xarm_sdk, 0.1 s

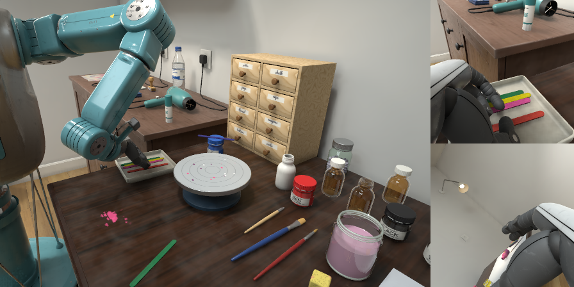R 535 -105 997, 26 96 11, 96 -27 9, 96, tips 15 -12 123, 21 106 124, 4 106 125. L 330 401 770, 12 66 -75, 99 -16 1, 5, tips 18 -33 106, 18 -61 108, 7 -44 74. Camera 951 150 1124, -72 56 -41, 60 80 4
right.set_servo_cartesian([534.6, -104.8, 996.7, 39.9, -81.5, -145.4])
right.set_gripper_position(850)
right.move_thumb(15.0, -12.0, 123.1)
right.move_index(21.2, 105.6, 124.3)
right.move_middle(4.0, 106.3, 125.3)
left.set_servo_cartesian([330.1, 400.6, 769.7, 179.0, -41.7, 81.5])
left.set_gripper_position(44)
left.move_thumb(17.6, -32.6, 106.1)
left.move_index(18.2, -61.1, 107.7)
left.move_middle(6.6, -44.0, 74.2)

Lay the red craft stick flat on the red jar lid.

right.set_servo_cartesian([534.6, -104.8, 996.6, 39.9, -81.5, -145.4])
left.set_servo_cartesian([329.5, 400.1, 765.7, 179.8, -41.9, 81.0])
left.set_gripper_position(47)
left.move_thumb(17.5, -32.5, 106.0)
left.move_index(18.1, -61.4, 107.8)
left.move_middle(6.5, -43.2, 74.0)
